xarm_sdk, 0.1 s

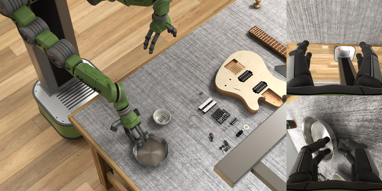R 823 -111 28, 59 0 -81, -81 0 -59, 21, tips 18 -18 147, 18 18 147, -18 18 147, -18 -18 147. L 570 238 193, 0 0 -100, 0 -100 0, 126, tips 18 74 147, 18 -74 147, -18 -74 147, -18 74 147. Camera 1434 -592 1523, -43 36 -83, 66 75 -2
right.set_servo_cartesian([823.2, -111.1, 27.9, -144.0, 0.0, -89.9])
right.set_gripper_position(141)
right.move_thumb(18.4, -18.5, 146.8)
right.move_index(18.4, 18.4, 146.6)
right.move_middle(-18.4, 18.4, 146.6)
right.move_ring(-18.4, -18.5, 146.6)
left.set_servo_cartesian([569.8, 237.9, 192.6, -180.0, -0.2, 0.0])
left.set_gripper_position(850)
left.move_thumb(18.4, 74.0, 146.6)
left.move_index(18.4, -74.1, 146.5)
left.move_middle(-18.4, -74.1, 146.5)
left.move_ring(-18.4, 74.1, 146.5)

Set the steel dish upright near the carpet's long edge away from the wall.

right.set_servo_cartesian([823.5, -111.2, 27.7, -144.0, -0.1, -89.9])
right.set_gripper_position(75)
right.move_thumb(18.4, -12.8, 146.8)
right.move_index(18.4, 14.3, 146.5)
right.move_middle(-18.4, 14.3, 146.5)
right.move_ring(-18.4, -14.3, 146.5)
left.set_servo_cartesian([569.9, 237.9, 192.6, -180.0, -0.2, 0.0])
